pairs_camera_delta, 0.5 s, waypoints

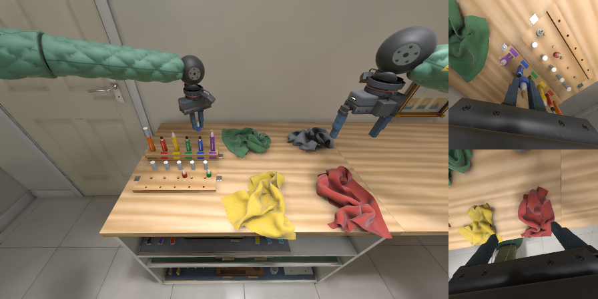R 383 -48 483, 0 77 64, 100 -2 2, 110. L -108 -97 667, 0 77 64, -82 37 -44, 20. Base. Camera 533, 0 -77 -64

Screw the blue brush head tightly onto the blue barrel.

R: position x=+0 y=+0 z=+0 | L: position x=+0 y=-5 z=+15 rotation rx=+0.2 ry=-13.0 rz=-11.3 grip=-19 | base forward=+0 left=+0 turn_left=+0.0
